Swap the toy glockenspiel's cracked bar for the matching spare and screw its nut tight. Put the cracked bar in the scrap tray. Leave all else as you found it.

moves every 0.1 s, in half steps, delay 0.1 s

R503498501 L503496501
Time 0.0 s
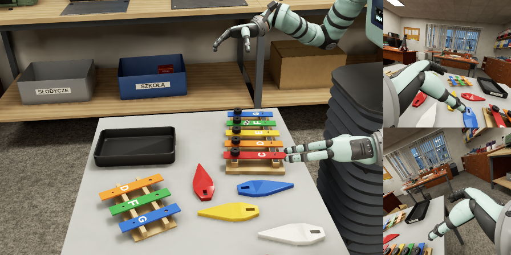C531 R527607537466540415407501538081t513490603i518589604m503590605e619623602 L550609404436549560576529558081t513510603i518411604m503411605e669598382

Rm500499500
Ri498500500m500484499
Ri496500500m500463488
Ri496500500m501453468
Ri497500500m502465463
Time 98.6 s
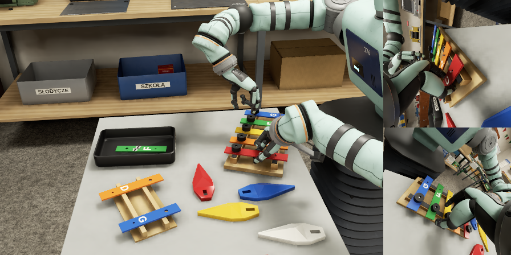C531 R532631486500600500584500446022t513515604i513564605m505537562e536592564 L535643448447584504492500400000t515470603i515453603m506462553e602606369

R525496506
R515496504
hold
hold
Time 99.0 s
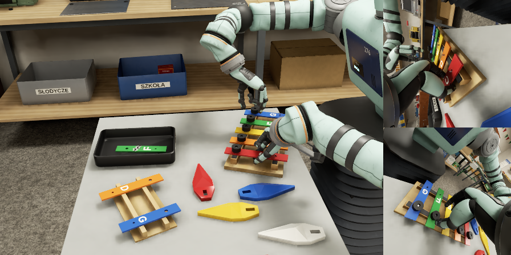C531 R537630487500600500584500446022t513515604i513564605m505537562e536592566 L535644448447585504492500400000t515470602i515453603m506462553e602606369

hold
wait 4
L503492501
hold
hold
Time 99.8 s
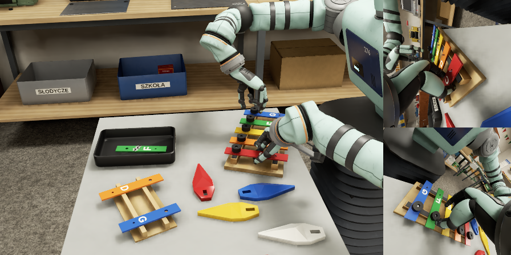C531 R537630487500600500584500446022t513515604i513564605m505537562e536593566 L535644448447585504492500400000t515469602i515453603m506462553e602606369

hold
R502512504t500502500i500498500 L503494503
R501528506503500501500t500507499i500494499m500500498
R500532504t500501500i500499500m500500501
R502526504t500504500i500496500m500500499
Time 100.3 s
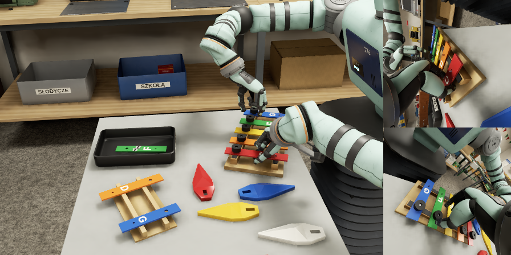C531 R537634487500600501584500446019t513517604i513561605m505537562e537594566 L535644448447585504492500400000t516469602i515453603m506462553e602606369

R502514504t500499500i500501500m500500501
Rt500503500i500497500
Rt500499500i500501500 Lt501488496i501511496
Rt500502500i500499500
Rt500504500i500496500
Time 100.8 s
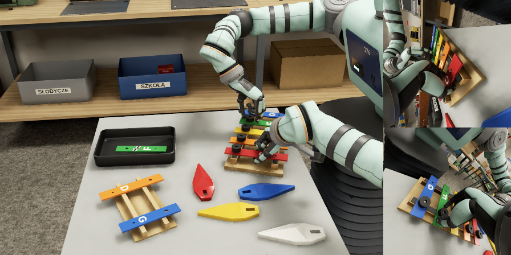C531 R536638487500600501584501446015t513520604i513559605m505536562e537597566 L535644448447585504492500400000t515469602i515453603m506462553e602606369

Ri500491500
Rt500504500i500496500
Rt500499500i500496500
Rt500502499
Rt500506498i501494498m500500498
R503498501t500510498i501492497m500500497
hold
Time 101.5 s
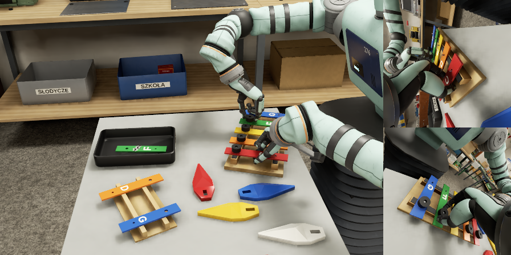C531 R536638487500600501584501446010t513522604i513553605m505536562e537597566 L535644448447585504492500400000t515469602i515453604m506462553e602606369

Ri501493498m500500497
hold
Rm500500497
hold
R501496502
R497496503t501509498m500500498
R493498503
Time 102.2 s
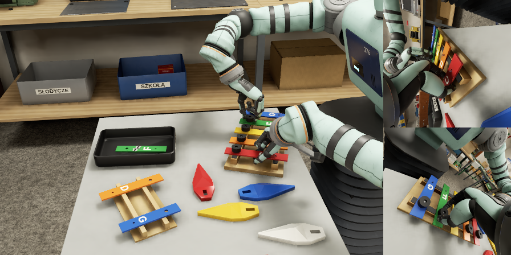C531 R536638487500600501584501446009t513523604i513553605m505537556e537597566 L535644448447585504492500400000t515470603i515453604m506462553e602606369

R486498502
R481498502t500507498i501491497m500501498
R478498501 Lt500493498i499505498
R480496500 Lt499498500i498501500
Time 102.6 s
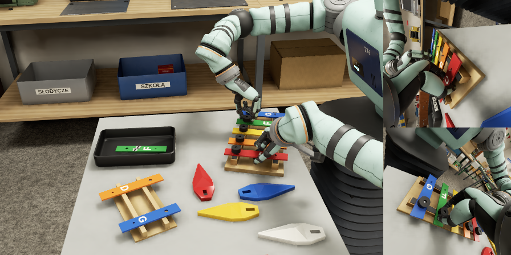C531 R533638487500600501584500446008t513525604i513554605m505537554e537597565 L535644448447585504492500400000t516470603i515453604m506462553e602606369

R483496501 Li499501500
R485496500
R489496501498502501500 Lt500494499i501506499
R494498501
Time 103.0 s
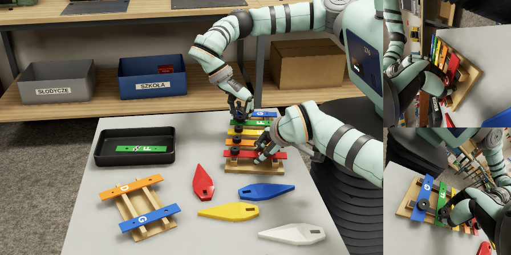C531 R529638487500600501584500446008t513525604i513554605m505538553e536597563 L535644448447585504492500400003t515471603i513450604m506462553e602606369

R496496502
R498496501
hold
Lt499494498
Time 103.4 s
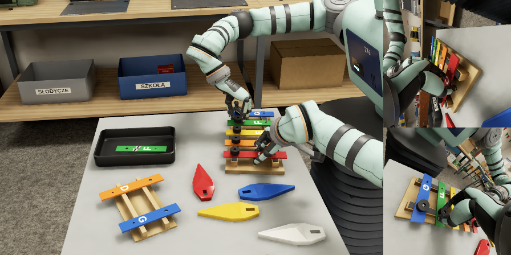C531 R528638487500600500584500445008t513525604i513554605m505538553e536597563 L535644448447585504492500400003t515471604i513450605m506462553e602606369

Lt499495498
Lt498495499i500505499
Lm500501501
Lt498494498i501507498
Lt499495498i501506498
R503496503500508500500 Lt498497499i500503499
R503498501500548500500e503498536 Lm500500502
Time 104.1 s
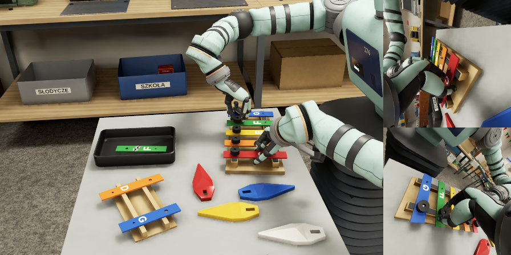C531 R528638487500600500584500445009t513524604i513554605m505538553e536597563 L535644448447585504492500400002t515472604i513450605m506463553e602606369

R500498500500590500500 Lt498494498i501506498
R501498502498610501500t502507498i501493498 Lt499493498i501507498m499500500
R499498503498614501500 Li501507498
R499498503498612501500 Lt499492498i501507498m500499498
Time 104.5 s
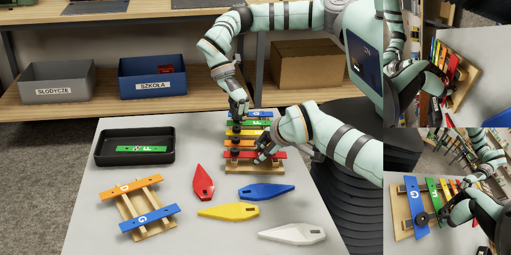C531 R528638486500600501541501409009t513524604i513553605m505538553e538595575 L535644448447585504492500400002t514472604i513451605m506463555e602606369

R501498502498610501500t501506499
R501498502498608501500t500506499
R501498502500608500500
R499498503499612498500 Lt498494498i501506498
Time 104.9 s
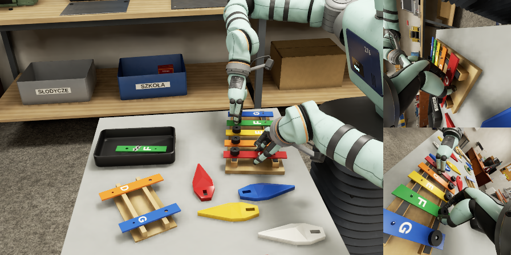C531 R527638486500600501469501405009t514524604i513554605m505538553e540584581 L535644448447585504492500400002t514471604i513451605m506462553e602606369

R499498503498614501500
R501498502499616503500 Lt498495499i501505499
R502498504499612503500t500506499i500494499 Lt498494498i501506498
R500498504501576502500t500503500i500498500 Lt498493498
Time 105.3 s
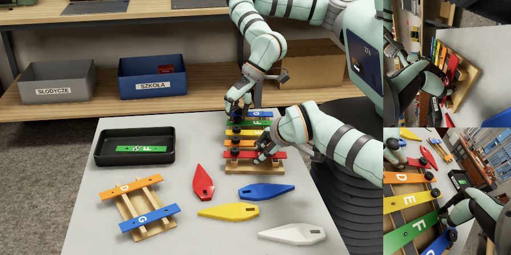C531 R527638486501600500404501471009t514524604i513553604m505538553e537576565 L535644448447585504492500400003t514472604i513451605m506462553e602606369

R501498502500530500500t501500500i500501500 Lt499494498i501506498
R502498504t500500499i500502500 Lt499494498
Rt500499500i500502500 L502494504
Rt500498500i500503500 Lt499492498i501507498
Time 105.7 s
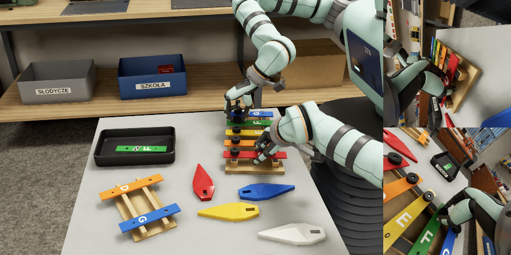C531 R527638486500600500400500504011t513522605i513554605m505538553e538570556 L535644448447585504492500400002t514472604i514451605m506462553e602606369

Rt500498500 Lt499489497i501509497
Ri500502500 Lt499487496i502511496
R503496501500488500500t500498500i500502500m500499502 Lt498490497i501509497
R502496499500446500500i500502500m500500505 Lt498494498i501506498
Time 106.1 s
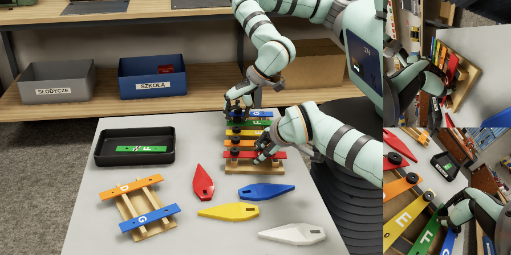C531 R527638487500600500400500504015t514520604i513557605m505538553e538570556 L535644448447585504492500400001t514470604i514452605m506462553e602606369

R502496499500406500500i500503500m500500505
R503496503498390501500t499499500m500500505
R503496503498386501500m500500504
R503496501498386501500m500500504 Lt499491497i501508498
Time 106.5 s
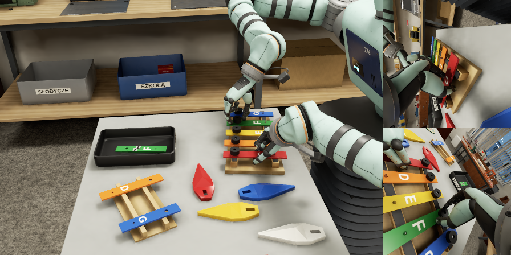C531 R527638486501600501415501448017t513518604i513560605m505537558e538580571 L535644448447585504492500400002t514471604i514452604m506462553e602606369

R500496500498388501500 Lt499487495i501511496
R500496500497390499500 Lt500486495i502513495
R501496502497390499500 Lt499489496i501511496m500500499
R503496501497388499500 Lt499494499i501505499
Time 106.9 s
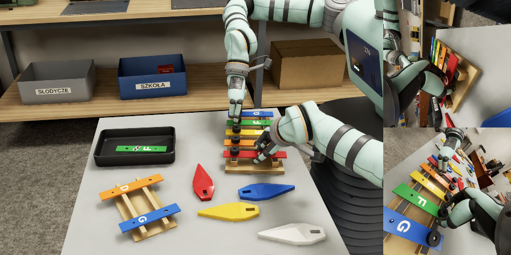C531 R527638486500600502473502404018t513518604i513560605m505537562e540587581 L535644448447585504492500400001t514470603i513452604m506462553e602606369

R504496500500386500500 Lt499494498
R504496500500386500500
R504496500499390498500t500502500 Lt499494498
R505496502499428498500t500505500i499494500 Lt498495499i500505499m500500501
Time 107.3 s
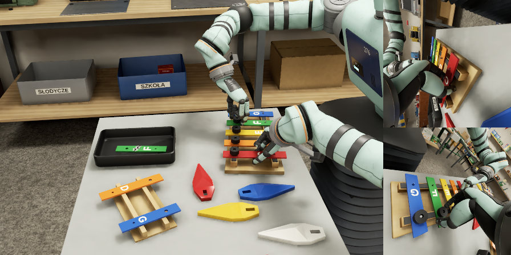C531 R527638486499600501563501423018t513518604i513560605m505537562e537595570 L535644448447585504492500400002t514471604i514451605m506462552e602606369

Ri500490500
R503496503t500505500 Lt499496499
R503496503501506502500t500499500i500496500 Lt499497499i501504499m500501502
R501498502501546502500t500502499i500499499 Lt499497499i501503499
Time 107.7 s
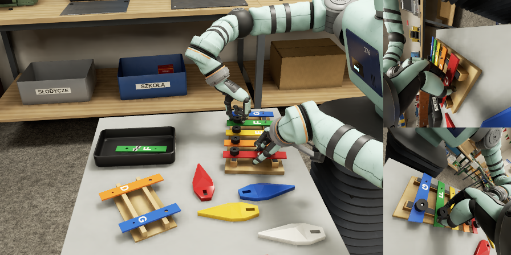C531 R527638486501600500584500446011t512521605i513553605m505537562e536595562 L535644448447585504492500400003t513472604i513450605m506462553e602606369

R501500502501590502500t501507498i501496498m500500498 Lm500501503
R502498504498610501500t501509498i501494498m500500497
R502498504498614501500 Li500503499
R501498502498614501500i501494499m500500497
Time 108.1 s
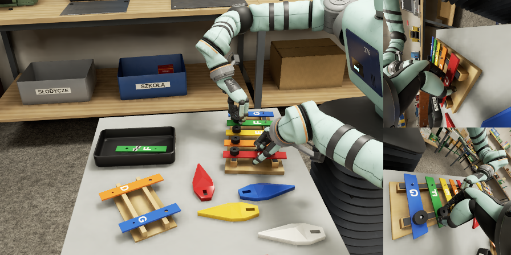C531 R527638486500600501543501410010t512523604i513553604m505537561e538594574 L535644448447585504492500400003t513473604i514450605m506463556e602606369

R503496501498610501500
R503496501498608501500m500500497 Lt499495499i500504499
R503498501498610501500
R503498501498612501500
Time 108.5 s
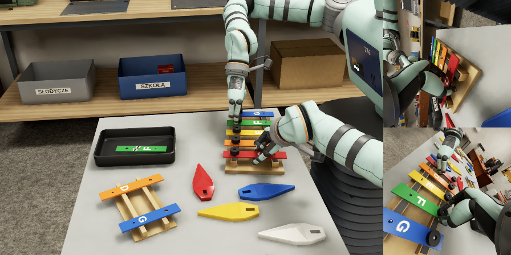C531 R527638486500600502461501408009t511523604i514552605m505537558e539584580 L535644448447585504492500400003t513473604i513450605m506463556e602606369

R503496501498614501500t503507498m500500498 Lm500500499
R502496499499614503500 Lt499496498i501503499
R502498499501614502500t504507499m500500498e500440385 Lt499496499m499500500
R502496499501580502500t502503500i500498500m500500499 Li500502500
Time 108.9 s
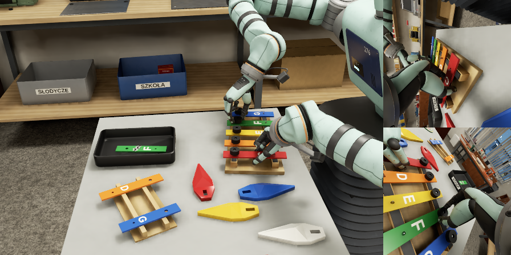C531 R527638486501600500405501469010t511522604i514552605m506537555e537575566 L535644448447585504492500400003t513473604i513451605m506463556e602606369

R503496501502532504500t500501500i500501500m500500501 Lt499494498i500503499m500500501
Rt500499500i500501500 Lt499492498i500505499m500500499
Rt500499500i500502500 Lt499494498i501504498
Rt500498500i500502500 Li501503499
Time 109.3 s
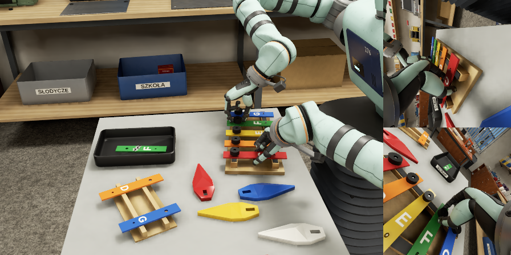C531 R527638486500600500400500504011t510521604i513553605m506537555e539569555 L535644448447585504492500400003t514473604i513451605m505463556e602606369

Rt500496500i500504500 Li501503499
Rt501497500 Lt499491497i500505498
R501496502500498500500i500504500m500500503 Lm500499499
R503496501500472500500t502500500i500503500m500499504
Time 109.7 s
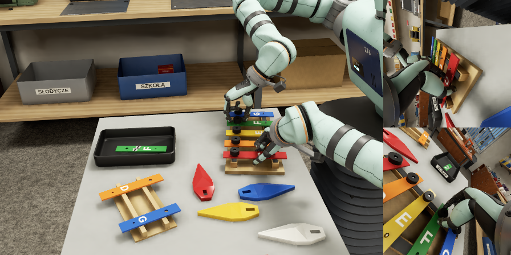C531 R527638486499600500400499504015t510519604i513556605m506537556e539569555 L535644448447585504492500400002t514472604i514451605m505463555e602606369

R504496500500436500500m500500505 Lt499491498i501506499m500499498
R503496501500418500500i499502500m500500504 Lt499492498i501505499
R501496502500412500500 Li501506498
R503496501500410500500 Lt499489496i501508497
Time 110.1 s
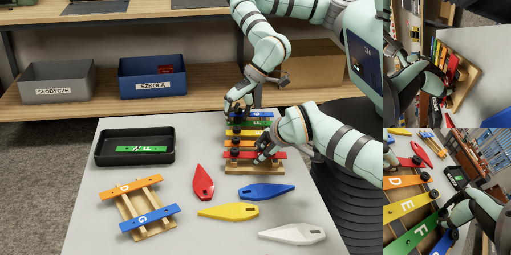C531 R527638486500600501406500465018t512518604i513560605m506537561e537576566 L535644448447585504492500400002t514472604i514452605m505462553e602606369

R503496501498414501500t501501500i500499500
R501496502497442499500t501507500i500493500 Li501507498
R501496502497478499500t500504500i500495500 Lt499493498i501504499
Rt501505499i501496499 Li501505499
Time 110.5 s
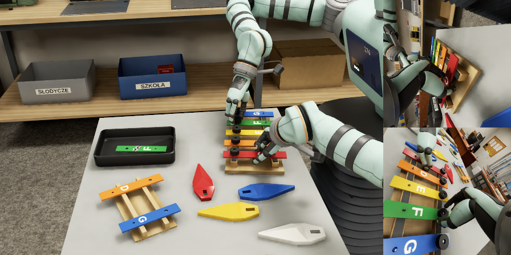C531 R527638486499600501438500421017t512519604i513560605m506537562e539583578 L535644448447585504492500400001t514471604i514453604m505462553e602606369

Rt501508498i501494498m500500497 Lt499491497i501507498
R503498501500502500500t501511497i501492497 Lt499492498i500505499
Ri501494498 Lt499493498
Rt501512498i501494499m500500497 Lt499492498i501506498
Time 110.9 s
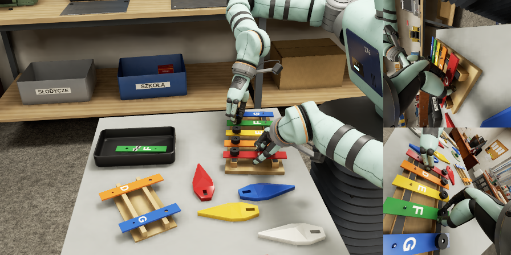C531 R527638486500600500442500419010t513522604i514552604m506537560e539583578 L535644448447585504492500400002t514472604i514452605m505462553e602606369

R501498502500504500500 Li501506498
R503498501500534500500m500500497
R503500501500568500500t501511497m500500497 Lt499496499i500501500
R502500499498558501500 Lm500501502
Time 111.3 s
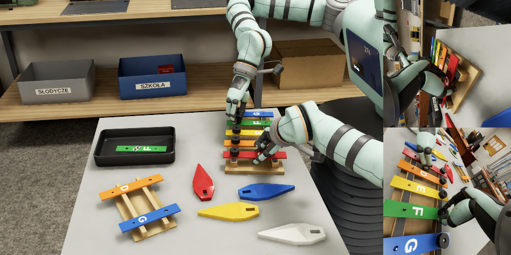C531 R527638486500600500433500425009t512523604i514552604m506537557e539582577 L535644448447585504492500400003t513472604i514452605m505462553e602606369

Rm500500498 Lt499496499i500501500
Rt503511497m500501498 Li500502499m500501503
hold
hold
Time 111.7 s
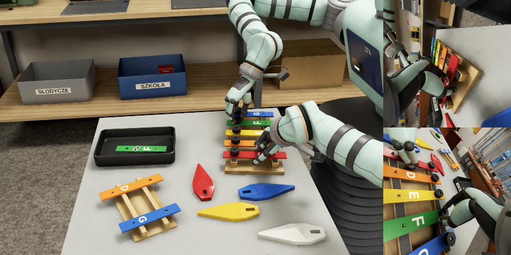C531 R527638486500600500417500444009t511523604i514552604m506537554e538580572 L535644448447585504492500400004t513473604i513451605m505463555e602606369

Lt499495498m500500501
R502498499500504500500t504511497 Lt500491497i501506498
R501498502500532500500 Lt499489496i501508497m500499499
R501498502500564500500 Lt500485495i502512496m500499498
R502498499501554502500 Lt500482494i502513495
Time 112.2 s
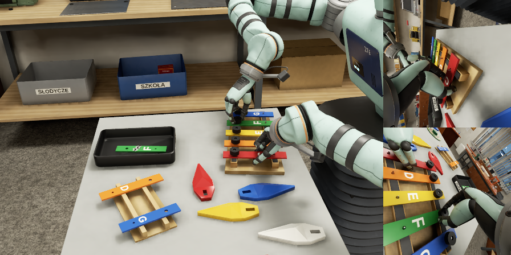C531 R527638486500600500412500453009t511523604i514552604m506538553e538579570 L535644448447585504492500400002t514472604i514452604m505463556e602606369

R502498499 Lt500483494m500500498
R503498501500504500500 Lt499490497i501506498m500500498
hold
Rt505511498 Lt500488496i502508497
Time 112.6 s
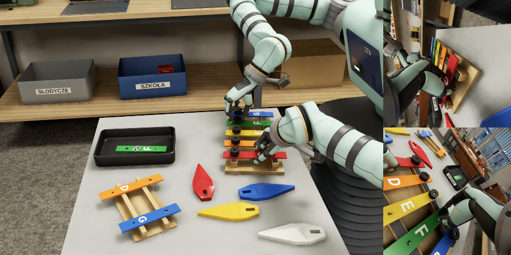C531 R527638486499600500403500475009t511523604i514552604m506538553e537575563 L535644448447585504492500400000t514471604i514453604m505462554e602606369

Lt500485494i502510496
R501498502500504500500 Lt501482493i502513495
R501500502500532500500 Lt501481493i502513495
R501500502500564500500 Lt500482493
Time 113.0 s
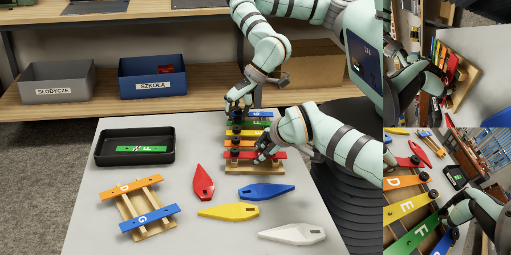C531 R527638486500600500403500476009t512523604i514552604m506538553e537575563 L535644448447585504492500400000t514471603i515454604m505462553e602606369

R502498499500554500500
hold
Lt499484494i499511496
hold
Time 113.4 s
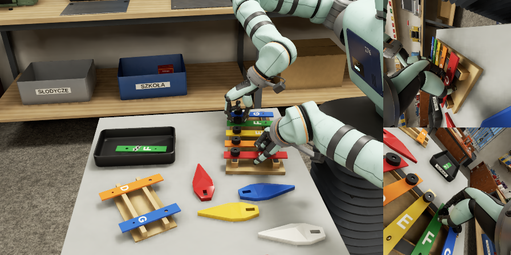C531 R527638486500600500400500507009t512523604i514552604m506538553e538570554 L535644448446584504492500400000t515471604i517454604m505462553e602606369

Lt499484494i499509496
Lt500486495i500508497
Rt503509498 Lt500489496i500506498
R501498502t501504499i500497499 Lt500487496i501508498
R502496504498498501500t500499500i500501500 Li501509497
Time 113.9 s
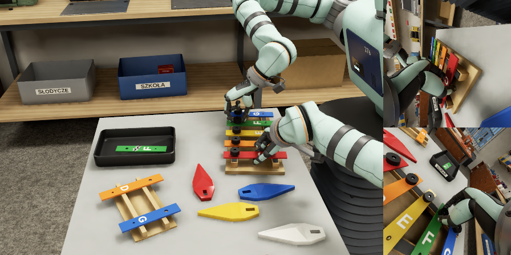C531 R527638486500600500400500507009t512523604i514552604m506538553e538570554 L535644448447584504492500400000t514471604i514453604m505462553e602606369

R501496502498470501500t500499500 Lt500488496i501508497
R503496501500434500500t500498500i500502500 Lt500491497i501505498
R503496503500416500500i500502500e496550583 Lt500495499i500502500
R502496504498410501500t500497500i500503500 Lm500500501
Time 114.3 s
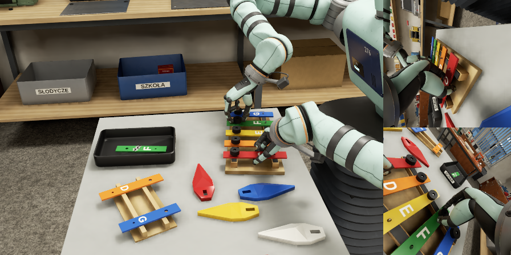C531 R527638485501600501403501475013t512521604i513555605m506538553e537574561 L535644448447585504492500400001t514471604i514452604m505463553e602606369

R503498501498408501500t500497500 Lt499493498i500504499
R503498501498410501500t500503500i499501501m500499507 Lt499495499i500503499
R501496502498440501500t500506500i499498501m500499510 Lt499501500i500499500m500500502
Rt501506500 Lm500501504
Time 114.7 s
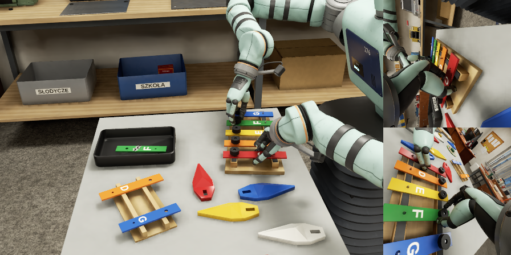C531 R527638485500600501434500425016t512519604i513557605m506537554e539583577 L535644448447585504492500400003t514472604i514451605m505463553e602606369

Rt500501500i500494500 Lt499499500i500501500m500501505
Rt500504499i500497499m499500501 Lt499495499i500504499
Rt500508498i501494498m500500498 Lt499494498m500500501
R503498501t501512497i502491497m500500497 Lt499495499
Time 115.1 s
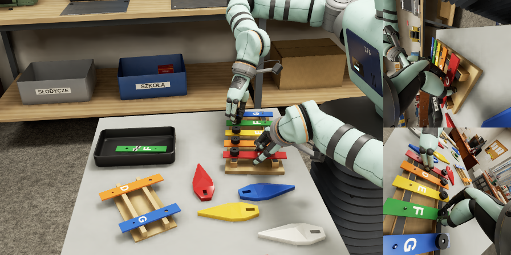C531 R527638486500600500442500419011t513521605i513553605m505537563e539584579 L535643448447585504492500400004t514474605i513450605m505464558e602606369

R503498501 Lm500500499
R503498501500504500500t501512497m500500497
R503498501500534500500i501491497
R504500500500568500500t501512497i501490497m500500497 Li500502499
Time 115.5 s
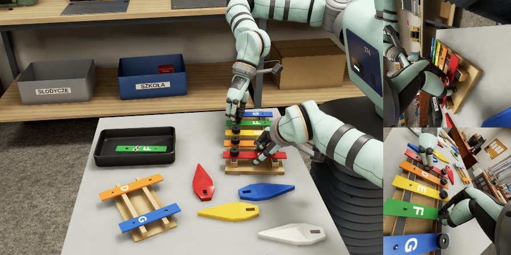C531 R527638486500600500441500419009t513523604i514552605m506537559e539584578 L535643448447585504492500400004t513474605i513451605m505464558e602606369

R502498499501558502500t502513497
Rm500500497
R503498501t504513497
Lt499495498i500503499
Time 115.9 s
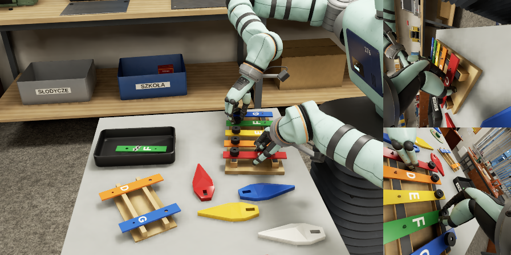C531 R527638485499600500417500445009t510523604i513552605m506537556e538581572 L535644448447585504492500400004t513473605i513451605m505464558e602606369

Rt505513497m500500498 Lt500493498i501504499m500499499
Lt500491497i501506498m500499498
R503498501500504500500 Lt500488496i502509497m500500498
R502498504499532498500 Lt500490497i501507498m500500498
R501498502497564499500t506513497m500501499 Lt500490497i501507498m500500498
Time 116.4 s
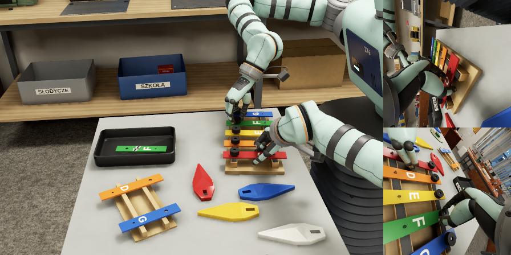C531 R527638485499600501416500445009t510523604i513552605m506537554e538581571 L535644448447585504492500400002t514472604i514452604m505463556e602606369

R503498501499552503500 Lm500500498
R503498501501522502500 Lt499492498i500505499m500499498
hold
hold
